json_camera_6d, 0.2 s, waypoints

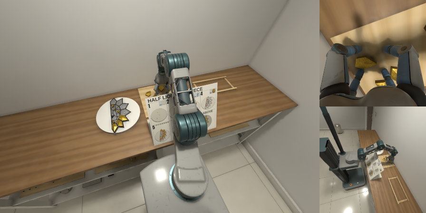R 20 -138 1012, 0 61 79, -71 55 -43, 84, tips 0 -52 157, 52 0 158, 0 51 158, -51 0 157. Base. Camera 741, 0 -62 -79
{"arm": {"position": [0.020, -0.138, 1.012], "rotation": [0.700, 0.563, -0.440, -0.714, 0.554, -0.427], "gripper": 0.084, "thumb": [0.000, -0.052, 0.157], "index": [0.052, 0.000, 0.158], "middle": [0.000, 0.051, 0.158], "ring": [-0.051, 0.000, 0.157]}, "base": [0.000, 0.000, 0.000]}

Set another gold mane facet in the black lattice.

{"arm": {"position": [0.023, -0.154, 0.990], "rotation": [0.699, 0.563, -0.440, -0.715, 0.554, -0.427], "gripper": 0.083, "thumb": [0.000, -0.052, 0.157], "index": [0.052, 0.000, 0.157], "middle": [0.000, 0.051, 0.157], "ring": [-0.051, 0.000, 0.157]}, "base": [0.000, 0.000, -0.001]}
